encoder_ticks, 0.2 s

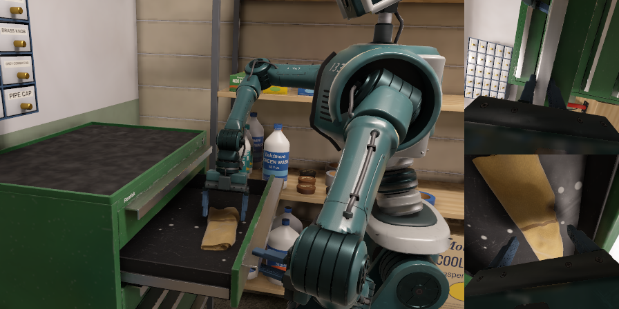R joints 92 28 -126 109 -100 47 -8, 381 -79 808, 1 17 -99, -100 -3 -2, 98. L joints 29 53 -124 116 -90 -89 33, 253 169 823, 94 -34 0, 0 0 -100, 24. Torso joints 406. Base. Camera 181 932 1265, 17 -95 -26, -98 -19 3
3098,2365,616,3290,907,2580,1957,98,2376,2657,641,3363,1024,1035,2424,24,406,0,0,2048

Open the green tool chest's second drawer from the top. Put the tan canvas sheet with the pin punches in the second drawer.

3117,2372,629,3294,951,2598,1912,98,2376,2657,641,3363,1024,1035,2424,0,406,0,0,2048
